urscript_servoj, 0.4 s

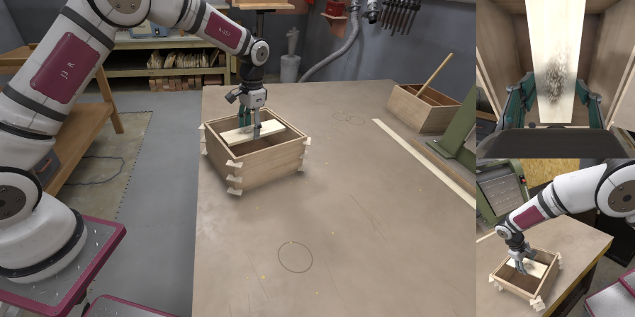R joints 31 43 -8 78 5 60 10, 740 -356 1014, 0 0 -100, -75 -66 0, 69. Torso joints 430. Camera 49 -494 1430, 77 20 -61, 25 -97 0
servoj([0.5340, 0.7497, -0.1342, 1.3600, 0.0918, 1.0518, 0.1676])
rq_move(108)
set_torso([0.430])

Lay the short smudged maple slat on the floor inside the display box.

servoj([0.5372, 0.8304, -0.1284, 1.4106, 0.1051, 0.9194, 0.1575])
rq_move(129)
